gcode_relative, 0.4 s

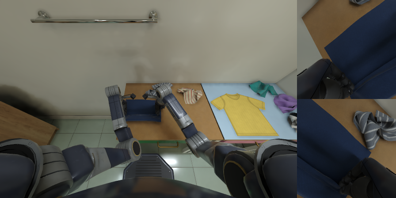R 437 -66 801, -51 0 -86, 86 0 -51, 0, tips 15 41 126, 24 50 126, 5 49 126, -10 43 56, -22 42 51. L 436 175 801, -51 0 -86, -86 0 51, 0, tips 15 -42 125, 23 -47 124, 4 -46 124, -10 -43 56, -22 -42 51. Base. Head 0 54. Camera 106 0 1447, 58 0 -82, 0 -100 0

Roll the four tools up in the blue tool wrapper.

T1 G91 G1 X-9.7 Y-0.9 Z-1.4 A0.1 B2.3 C0.0 S0.0
T2 G91 G1 X-9.5 Y0.2 Z-2.0 A-0.1 B1.7 C0.0 S0.2
